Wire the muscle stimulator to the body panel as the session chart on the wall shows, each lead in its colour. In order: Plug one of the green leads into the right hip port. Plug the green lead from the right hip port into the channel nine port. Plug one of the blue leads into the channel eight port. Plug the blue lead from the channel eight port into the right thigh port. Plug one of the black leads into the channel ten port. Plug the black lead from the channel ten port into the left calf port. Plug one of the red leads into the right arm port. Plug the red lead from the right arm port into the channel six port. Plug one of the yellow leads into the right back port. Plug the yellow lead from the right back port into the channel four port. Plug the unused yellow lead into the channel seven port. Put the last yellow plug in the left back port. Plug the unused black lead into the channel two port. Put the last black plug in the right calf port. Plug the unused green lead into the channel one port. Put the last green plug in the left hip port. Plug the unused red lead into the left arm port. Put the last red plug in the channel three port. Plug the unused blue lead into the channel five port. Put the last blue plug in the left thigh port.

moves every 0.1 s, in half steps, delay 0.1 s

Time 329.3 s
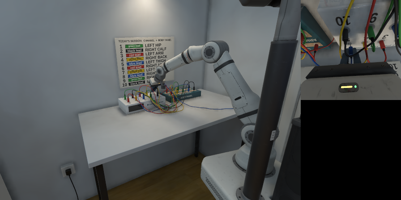C519 R497583543470576558412500453013e571511439

hold
hold
hold
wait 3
R502502499
R502506499
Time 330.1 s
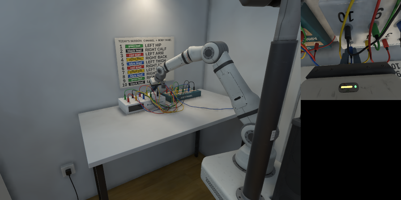C519 R497583543470576558412500453013e571512440

R502510499
R500510500
R500510500
R500510500
hold
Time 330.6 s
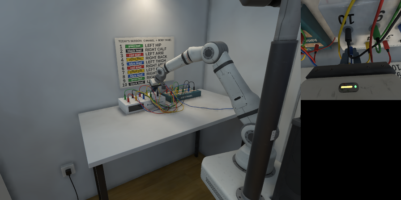C519 R497585543470576558412500453013e571512440

hold
hold
R500516500
R500528500
R500534500
R500534500
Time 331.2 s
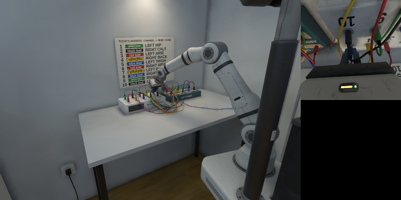C519 R497586543469575559412500453013e570512440

R500534500
hold
R500516500
R500508500
R502502499
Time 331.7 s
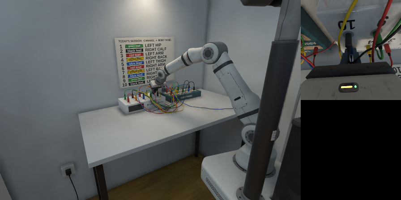C519 R497587543469575559412500453013e570512441

R502498499
R502496499
hold
hold
R500496497500500500511
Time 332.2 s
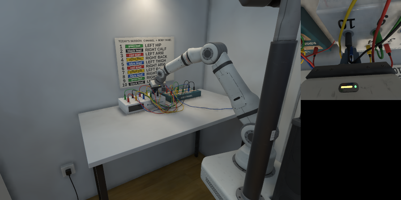C519 R497587543470576558412500453013e570513441

hold
hold
R500500500
hold
hold
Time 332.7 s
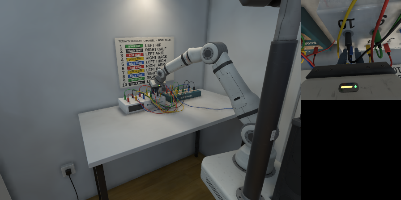C519 R497587543469576558412500453023e570512441

hold
R508478487
R514454475
R520422463499498498500
R527410458498496494500
R545412457495492486500
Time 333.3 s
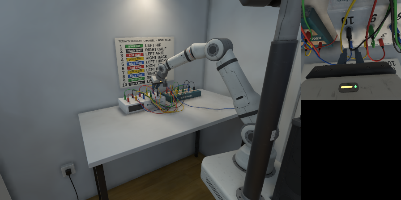C519 R501574537470577557412501452024e576507433

R567428456492486479500
R583460464488482474500
R592488467488480469500
R595510470486478468500
R596518472486478468500
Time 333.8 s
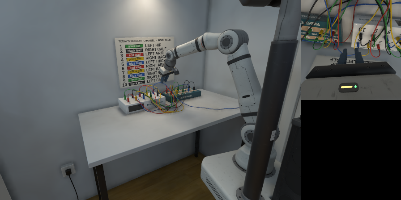C519 R521565528480586546422515439024e585500425

R596522475486478468500
R596524475488478467500
R596524475488478467500
R596522475486478468500
R594522473486478468500
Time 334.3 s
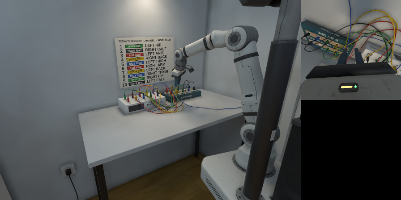C519 R547571521499594534444527422024e592498422

R596522475486478468500
R594522473488480467500
R596522475488480467500
R594522473488478467500
R594522473486478468500
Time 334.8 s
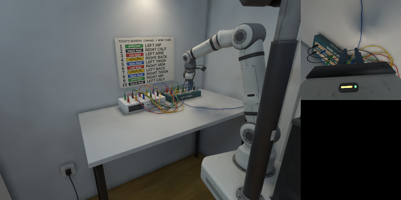C519 R568576515518595526466531411024e596496418

R594522473486478468500
R593522474488478467500
R593522474488478467500
R594520473488480467500
R594522473486480468500
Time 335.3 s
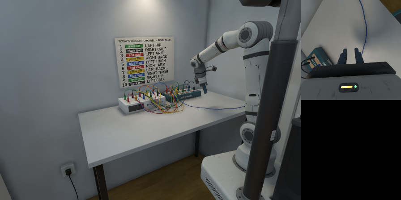C519 R592582508539589522492527404024e599495415

R594520473488478469500
R593520474489478468500
R593522474488478467500
R593522474488478467500
R596522475488478467500
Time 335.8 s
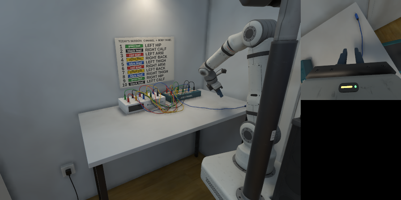C519 R618588502560577523519514403024e602494411

R600524477489478468500
R602528480489480471500
R602530487491484477500
R598532495494488482500
R578530502497494490500
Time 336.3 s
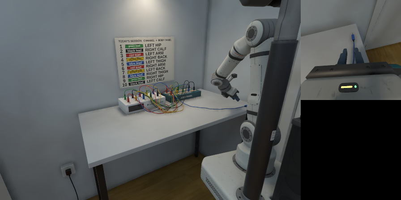C519 R641594498571566526534501406024e606495413

R554522505499498496500
R526512506
R511506505
R504502502
hold
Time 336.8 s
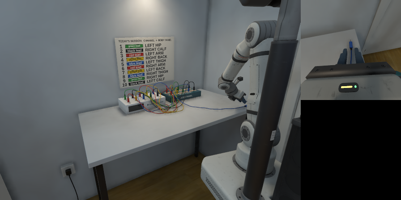C519 R648597499572564527535500406024e607495416

hold
hold
R518512507500498500500
R537524513
R546534516500498500500
R541534515500498500500
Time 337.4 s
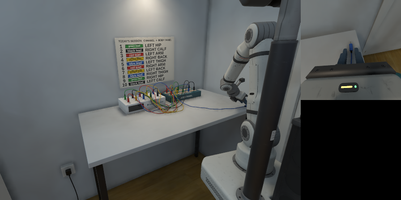C519 R654601501572564527536500407024e609496421

R530530510
R519522506
R507512502
hold
hold
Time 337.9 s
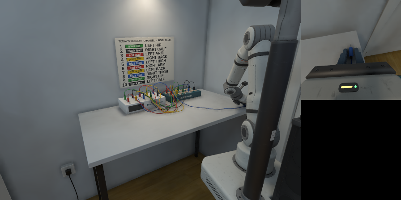C519 R659606503571564528536500407023e611498426

R500502500500500500477
hold
hold
hold
hold
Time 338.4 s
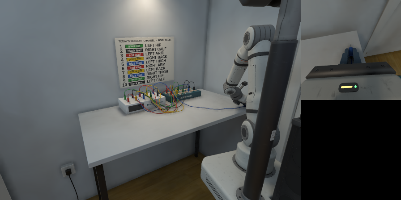C519 R658606503571564528536500407013e611498426

hold
R481488504
R457474512501502504500
R432456525505508514500
R425448533508516521500
R426448537510520527500
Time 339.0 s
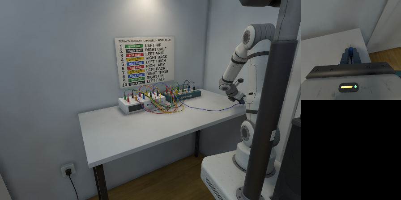C519 R647599507568569526531506405013e608497422

R436452537512522531500
R445456540514522532500
R447456543514522532500
R450458547511522532500
R453456547511522532500
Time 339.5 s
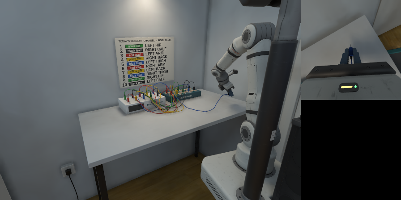C519 R632587517552582522509521403013e606497421

R457458549514522532500
R458458551514522532500
R459458552514522532500
R459458552512522531500
R459460549512522531500
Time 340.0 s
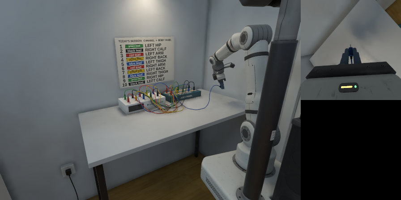C519 R621577530532592524483530406013e606498426

R458462551514522532500
R458464551514522532500
R456466552514522532500
R455472550512522533500
R452474550514522532500
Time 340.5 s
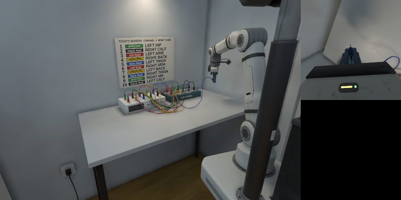C519 R610568543511595529456531416013e607501433

R451478548512522531500
R451480548512522531500
R450486547514522532500
R449488545514524532500
R446494542514524532500
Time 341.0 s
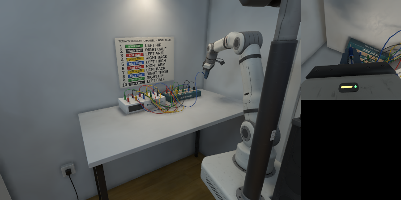C519 R598564554493592539433525430013e606503438

R446498544514522532500
R446498542514522532500
R446500542512522531500
R443502541512522531500
R439502545512522531500
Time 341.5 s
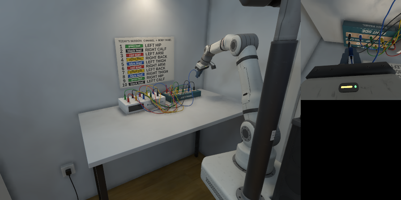C519 R584564565478583551416510447013e604505442

R431502548512518526500
R428504550508512521500
R437504543505506511500
R456502532504504505500
R477500517
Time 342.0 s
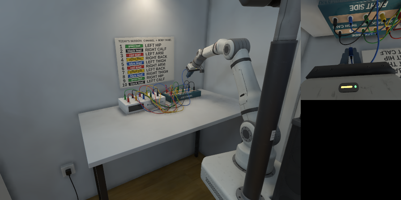C519 R568565576472576559410500456013e599510450

hold
hold
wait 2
R517512510
R529530519
R527564517
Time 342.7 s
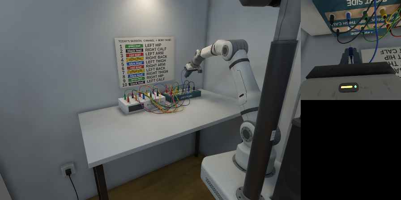C519 R569566578472575559410501456013e600512452

R513588508
R503592500500500500500
R500578500
R499554498
R499538498
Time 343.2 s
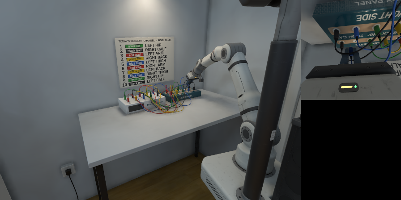C519 R572585579471576559410500456013e600515456

R500522500
R500512500
R498506501
R494504505
R485500506
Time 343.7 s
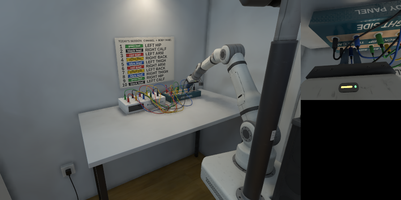C519 R571590579471576559410500456013e600516457

R479500508
R474500509
R471500508
R474500509
R474500509
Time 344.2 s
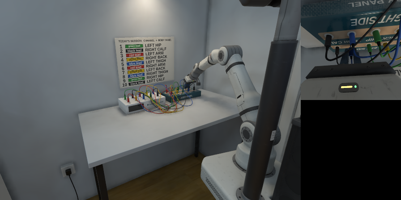C519 R566590581472576559410500456013e597518459

R473500510
R474500509
R474500509
R474500509
R471500508
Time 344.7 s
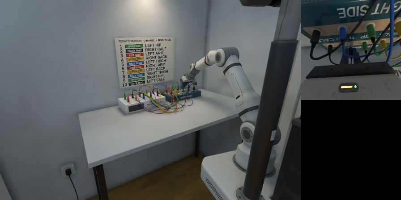C519 R560590584472576559410500456013e594520461

R476500508
R497498502
R519496496
R536492491
R539492492
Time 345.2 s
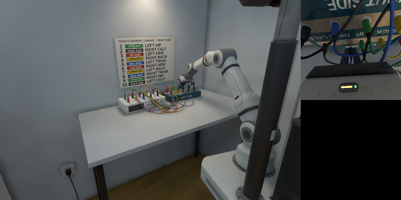C519 R559589584471575559410500456013e595520461

R528492494
R518496497
hold
hold
hold
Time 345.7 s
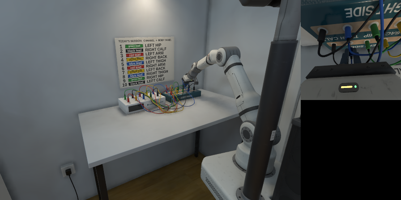C519 R564588583471576559410500456013e597519460

hold
hold
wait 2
R500504500
R500508500
R500512500
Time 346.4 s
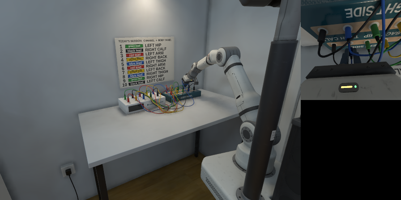C519 R564589583471576559410500456013e597519460

R499510498
R499508498
R499510498
hold
R500508497
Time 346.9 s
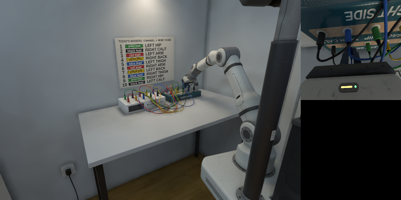C519 R564591583471575560410500456013e596519461

hold
hold
R500516497
R500526497
R499534498
R499534498
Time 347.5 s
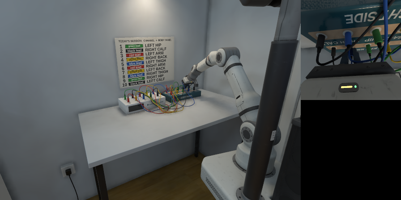C519 R564592583471574561410501456013e596520461

R499534498
R499524498
R499516498
R499506498
R499502498
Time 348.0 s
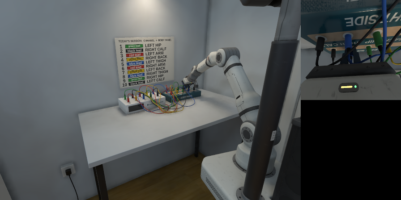C519 R564593583471574560410500456013e596520461

R499496498
hold
hold
hold
R500496497500500500513
hold
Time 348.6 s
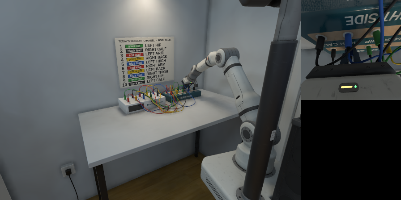C519 R564593584472576559410500456013e596520461

hold
hold
hold
hold
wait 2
R506480488
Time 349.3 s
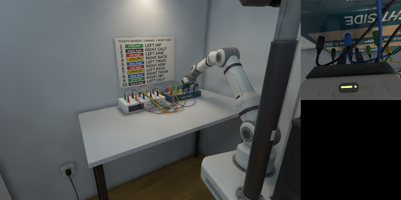C519 R564593583472576559410500456026e596520461

R511458475
R519426461
R520412456500500500505
R523402453
R523400451500500500540
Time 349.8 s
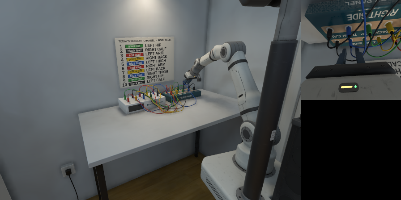C519 R568575574472575559410500456031e599510450

R529408444497500500540
R532418435497500500540
R538430423500500500540
R542442415500500500540
R544456411500498500540
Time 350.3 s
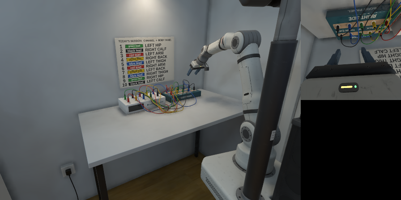C519 R578555555472576559410500457080e604500431

R542470415500500500535
R535480430
R525486450
R514494475
hold
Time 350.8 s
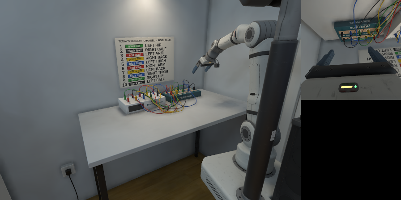C519 R585551542472575559410500456110e606495415

hold
hold
hold
hold
hold
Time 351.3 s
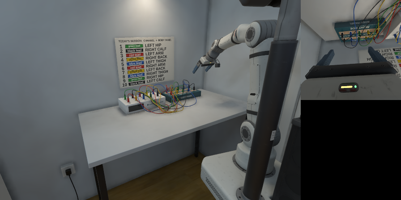C519 R585551542472575559410500456110e606495415

hold
hold
hold
hold
hold
